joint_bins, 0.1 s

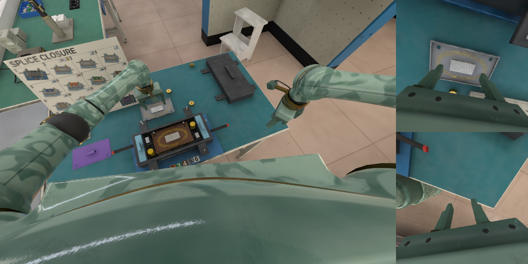R joints 76 76 -98 126 95 -85 28, 332 -334 143, 1 1 -100, 77 -64 0, 42. L joints 53 20 -59 66 82 -103 -95, 528 172 48, 0 0 -100, -27 96 0, 86. Torso joints 402. Base. Camera 104 -6 615, 40 -4 -92, -10 -99 0

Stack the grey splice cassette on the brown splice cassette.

128 128 128 128 128 128 128 98 127 126 128 123 124 133 124 199 128 128 128 128
